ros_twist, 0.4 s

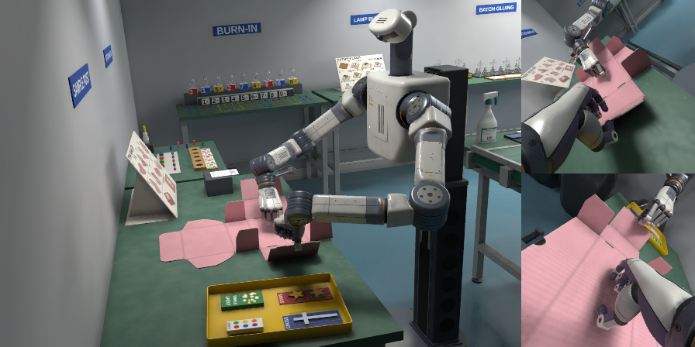R 491 -19 806, 1 0 -100, 0 100 0, 37, tips 15 11 113, 15 82 114, 6 43 74, -10 41 66, -22 39 59. L 493 243 860, 1 -17 -98, -1 98 -17, 9, tips 17 -30 104, 18 -64 107, 6 -43 75, -10 -40 66, -21 -39 60. Base. Camera 815 1592 1544, -16 -94 -31, -98 19 -7

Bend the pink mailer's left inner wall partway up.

right_twist: {linear: {x: 0.000, y: 0.001, z: -0.002}, angular: {x: 0.00, y: 0.00, z: 0.00}}
right_gripper: {position: 0.034}
right_thumb: {thumb_x: 0.000, thumb_y: 0.000, thumb_z: -0.002}
right_index: {index_x: 0.000, index_y: 0.000, index_z: 0.000}
right_middle: {middle_x: 0.000, middle_y: 0.000, middle_z: 0.000}
right_ring: {ring_x: 0.000, ring_y: 0.000, ring_z: 0.000}
right_little: {little_x: 0.000, little_y: 0.000, little_z: 0.000}
left_twist: {linear: {x: 0.000, y: -0.036, z: 0.039}, angular: {x: -0.03, y: 0.01, z: 0.01}}
left_gripper: {position: 0.005}
left_thumb: {thumb_x: 0.002, thumb_y: -0.002, thumb_z: -0.002}
left_index: {index_x: 0.000, index_y: 0.000, index_z: 0.000}
left_middle: {middle_x: 0.000, middle_y: 0.000, middle_z: 0.000}
left_ring: {ring_x: 0.000, ring_y: 0.000, ring_z: 0.000}
left_little: {little_x: 0.000, little_y: 0.000, little_z: 0.000}
cmd_vel: {linear: {x: 0.000, y: 0.000}, angular: {z: 0.000}}
